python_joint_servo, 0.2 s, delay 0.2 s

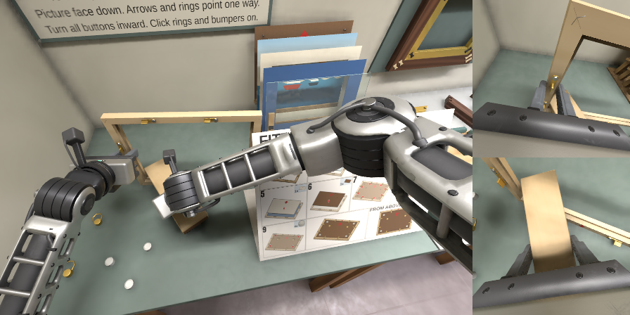R joints 76 -11 -117 84 -136 54 75, 379 179 38, 39 33 -86, 68 -73 3, 71. L joints -17 18 6 130 5 -52 16, 440 305 133, 87 9 -48, 11 -99 0, 21. Torso joints 484. Base. Head 5 50. Camera 116 6 532, 64 6 -76, 9 -100 0
right.servo_j([1.333, -0.189, -2.034, 1.471, -2.367, 0.943, 1.306])
right.gripper.move(0.071)
left.servo_j([-0.298, 0.317, 0.099, 2.262, 0.093, -0.915, 0.288])
left.gripper.move(0.021)
torso.move(0.484)
base.move(0.000, 0.000, 0.000)
head.move(0.087, 0.871)

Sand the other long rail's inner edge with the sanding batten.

right.servo_j([1.339, -0.229, -2.040, 1.384, -2.308, 0.899, 1.248])
right.gripper.move(0.061)
left.servo_j([-0.297, 0.315, 0.097, 2.255, 0.094, -0.913, 0.289])
left.gripper.move(0.000)
